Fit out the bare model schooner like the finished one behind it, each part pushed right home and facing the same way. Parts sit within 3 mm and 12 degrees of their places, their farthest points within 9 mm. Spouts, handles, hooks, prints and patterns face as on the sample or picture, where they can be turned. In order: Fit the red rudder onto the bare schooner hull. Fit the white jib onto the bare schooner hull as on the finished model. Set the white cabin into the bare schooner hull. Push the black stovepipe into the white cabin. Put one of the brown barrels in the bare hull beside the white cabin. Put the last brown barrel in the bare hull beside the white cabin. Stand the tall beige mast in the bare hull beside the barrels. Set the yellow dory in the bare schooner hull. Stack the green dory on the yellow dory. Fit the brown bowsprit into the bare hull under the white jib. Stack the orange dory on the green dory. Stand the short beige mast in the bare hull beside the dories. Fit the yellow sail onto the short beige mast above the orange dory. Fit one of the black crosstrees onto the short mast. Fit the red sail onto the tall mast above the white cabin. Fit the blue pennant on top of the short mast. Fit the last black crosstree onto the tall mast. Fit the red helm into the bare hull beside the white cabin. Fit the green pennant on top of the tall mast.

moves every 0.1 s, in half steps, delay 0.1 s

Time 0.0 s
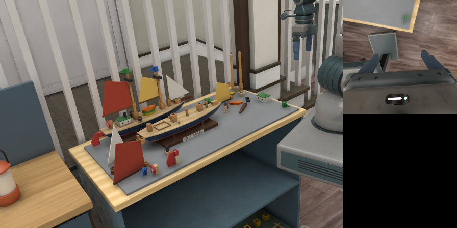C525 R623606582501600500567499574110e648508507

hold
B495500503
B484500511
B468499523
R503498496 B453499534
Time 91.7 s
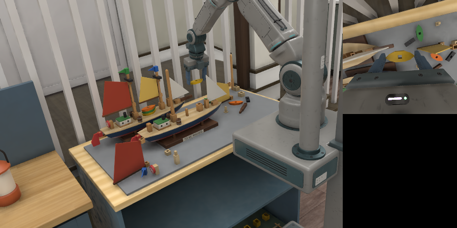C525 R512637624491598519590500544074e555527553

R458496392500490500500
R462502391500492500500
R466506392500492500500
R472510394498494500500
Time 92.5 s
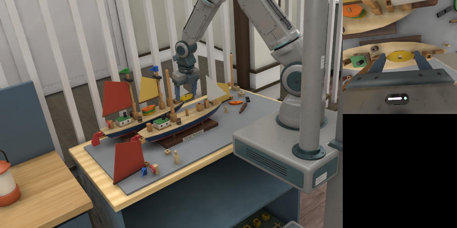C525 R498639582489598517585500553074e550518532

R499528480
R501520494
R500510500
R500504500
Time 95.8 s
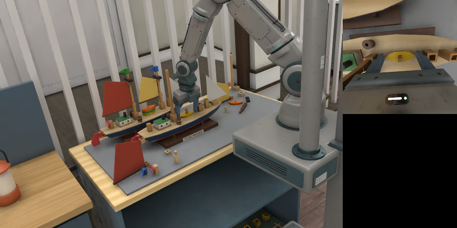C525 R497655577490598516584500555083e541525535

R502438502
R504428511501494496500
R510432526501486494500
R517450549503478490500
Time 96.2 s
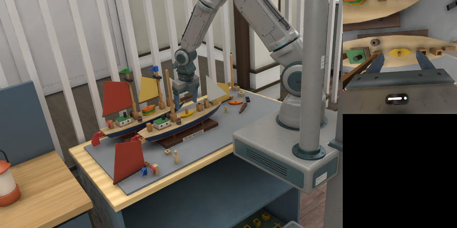C525 R498643578491598516582498557083e547520531

R526470571504472486500
R527488577504468484500
R525498573502466484504
R523504562502466484500
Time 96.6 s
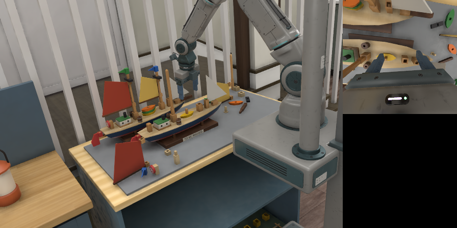C525 R503637592496598517569490572083e552519536

R522506556503464482500
R518508551503464482500
R519508547502466484500
R518508543500466484500
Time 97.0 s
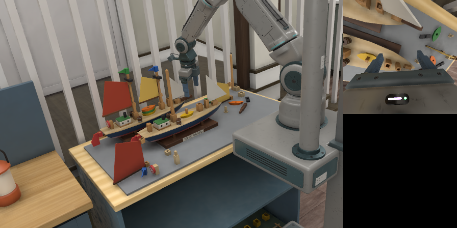C525 R507638603504598518547482586087e551523543

R518508543500466484500
R516510543500466484500
R516510541498466484500
R516510539498466484500
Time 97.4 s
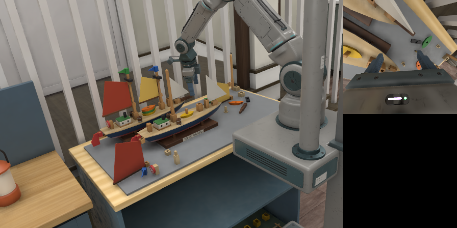C525 R510640611510597520523478595087e550527548

R516510539499466482500
R516512539497466481500
R516512541496466483500
R520514543496466483500
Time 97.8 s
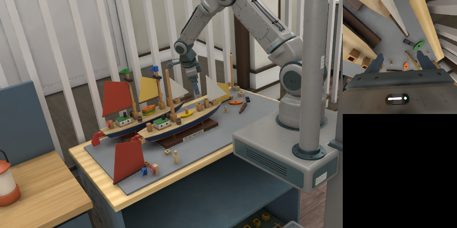C525 R513642619517596521497479598087e550531554

R520514543496466483500
R519518545495466481500
R519520547495466483500
R522524552493468483500
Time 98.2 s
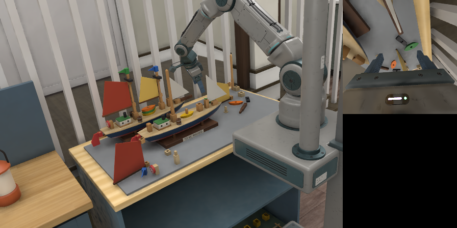C525 R517646628524594523471484595087e549537560

R526528557493468483500
R531540563493468481500
R532550568493468483500
R532558557494476487500
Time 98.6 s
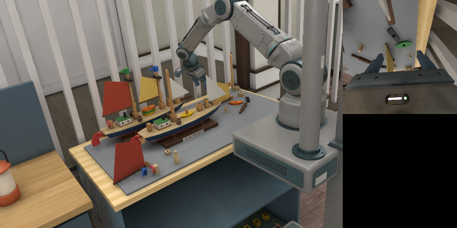C525 R523652640531592524450495586087e549546568

R530560541495482491500
R525556524
R518546515
R509532507
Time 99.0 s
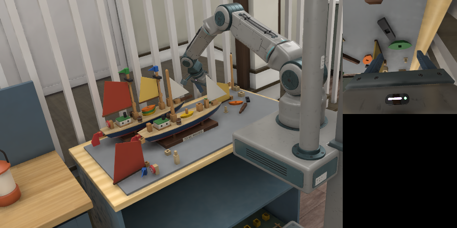C525 R528664648533591524440500580087e549557575

R504520503
R500510500
hold
hold
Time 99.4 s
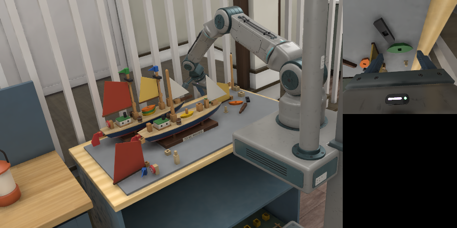C525 R529668649533591524441500580087e549560577

hold
R498504500
R498510500
R498520500500498500500
R500526500
R500522500
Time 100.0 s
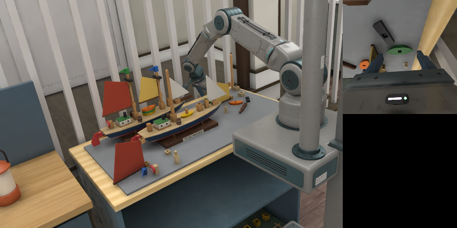C525 R529670649533591525440500580087e549561577

R500512500
R500504500
hold
R500500500500500500460
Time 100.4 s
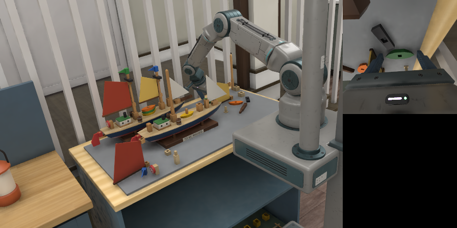C525 R529673649533591525440500580087e548563578

R500500500500500500460
R500500500500500500460
R500500500500500500490
R500500500500500500490
R500500500500500500490
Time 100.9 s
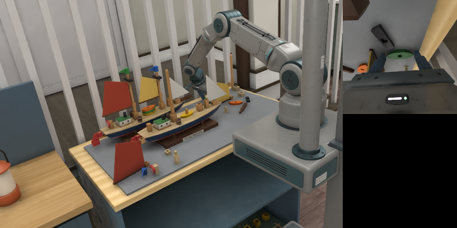C525 R529673649533591525440500580074e548564578

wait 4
R500490500
R498476498
R489454492
R479436481500504500500
R470426461499516504500
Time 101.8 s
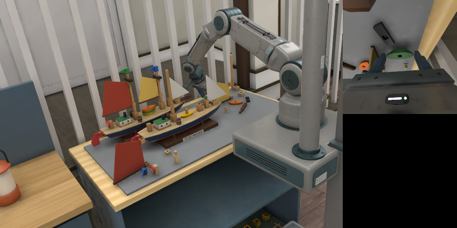C525 R528669648533591525440500580074e548560576

R464426442499528508500
R466438432498534510500
R468450430498538510500
R473464437497540508500
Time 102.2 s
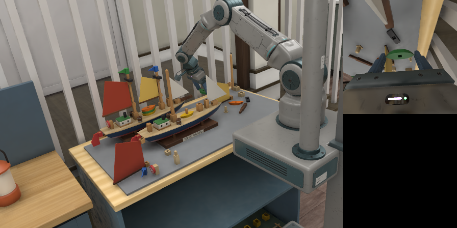C525 R521654638532593520453497588074e548550570

R476470444497540508500
R480476448497538506500
R481478451497538506500
R483480453495538505500
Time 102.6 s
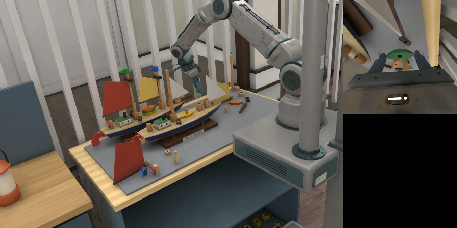C525 R516648626531595510479497598074e547544565

R485482455495540503500
R484484457495540503500
R482486457498538502500
R485486455498538502500
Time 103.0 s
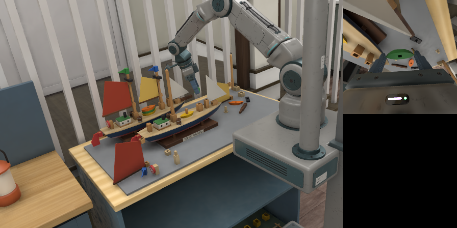C525 R513644617529596499507499600074e546541562

R485486455496538499500
R485486455496540499500
R483486455496540497500
R483486453496540497500
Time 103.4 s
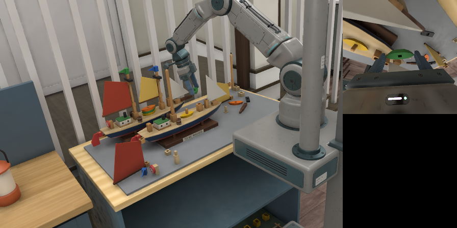C525 R510641608528596490533501594074e545539559

R483486451495538495500
R482488447495538495500
R479490442495538495500
R478490434495538493500
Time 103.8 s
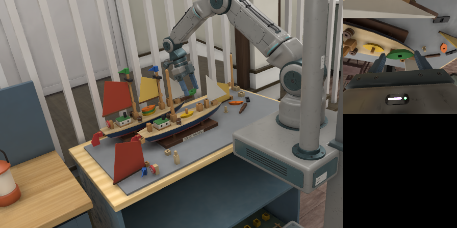C525 R506639598526594480557502582074e544537556

R474492429495536493500
R475500427495532493500
R474510429495528493500
R482524445497522493500
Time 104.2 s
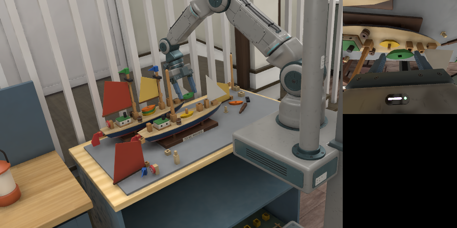C525 R501637584524593471576501565074e542535551

R487534464497516495500
R496532485498510498500
R499522496
hold
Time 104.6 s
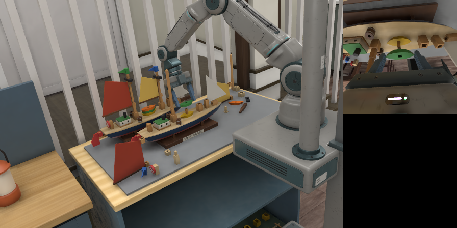C525 R498643576524591466583499555074e538537550

hold
R500500500
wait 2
R500506502500494500500
R500512502500488502500
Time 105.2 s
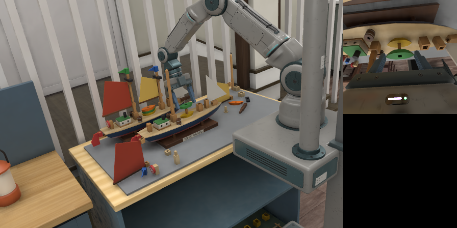C525 R498644576523591466584499555074e538537550

R500518502
R500520500500498500500
R500516500500506500500
R500510500500510500500
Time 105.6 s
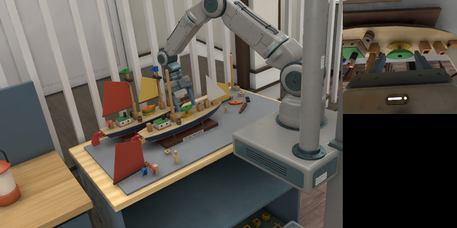C525 R498648576524591467581500559074e537539551

R500508500500508500500
hold
hold
hold
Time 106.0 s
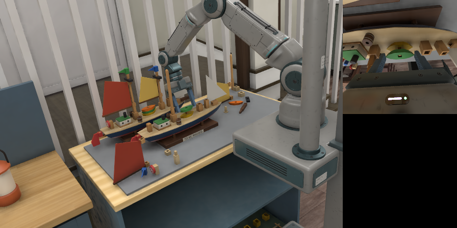C525 R498648576523591466583500555074e537540552

R500510500
R500516500
R500522500
R500522500
R500524500
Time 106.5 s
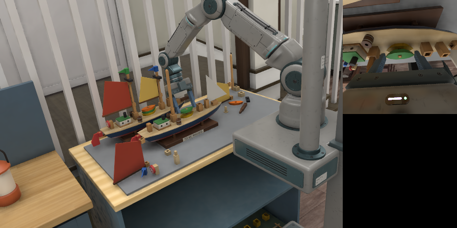C525 R498650576523591466583500555074e536541552

R500522500
R500516500
R500512500
hold
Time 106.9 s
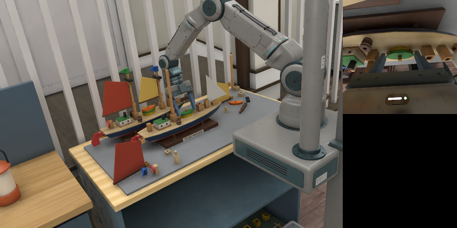C525 R498653576523591466583500555074e536542553

hold
R500506500
R500502500500500500510
R500500500500500500509
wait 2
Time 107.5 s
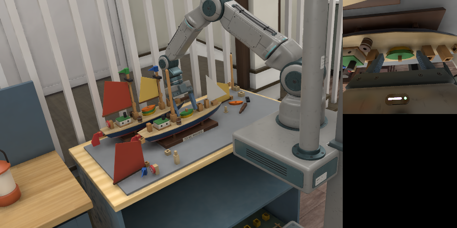C525 R498653576523591465583500555084e536542553

hold
hold
R500490500
R502476502
R502458510500504500500
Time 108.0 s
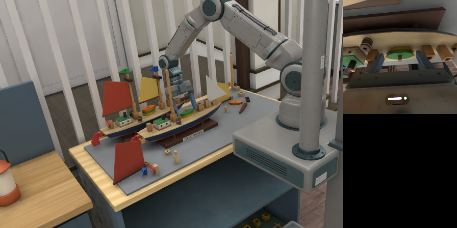C525 R498652576523591466583500555083e536542553

R508448526502506500500
R518452553504512499500
R533466578506516499500
R546482594508524499500
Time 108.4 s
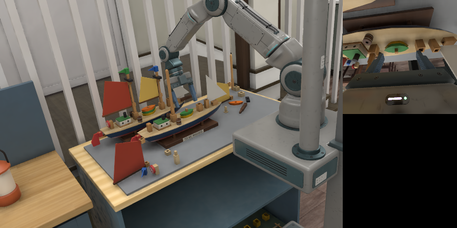C525 R500643581522592466586499552083e539538552

R558494596510528500460
R566502587512532500460
R571510578512536500460
R571512565512538500478
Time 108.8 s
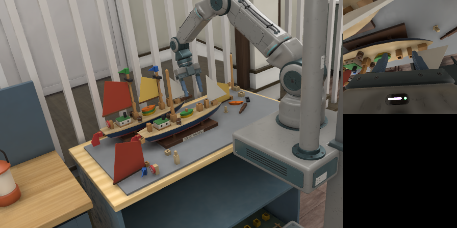C525 R511641600516594469594496535047e545538558

R570516555510538500500
R570518545510538502500
R573520539510538502500
R576522534510538502500
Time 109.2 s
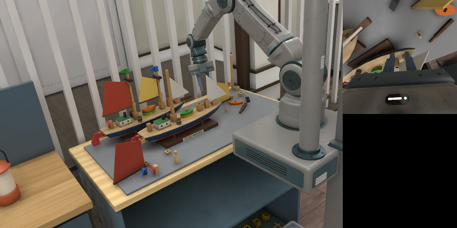C525 R525644611508596472599494508025e552537562

R579524528508538501500
R586528521506540503500
R595532517506538503500
R600540509506534503500
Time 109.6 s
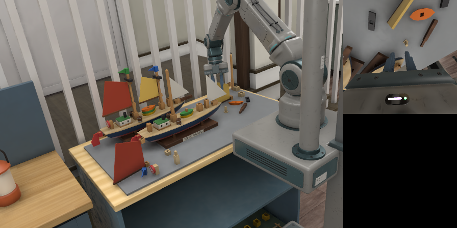C525 R541649617500597477598496481025e559536565

R599544501504530503500
R588546495502524502500
R574546491502518502500
R550546489502512502500
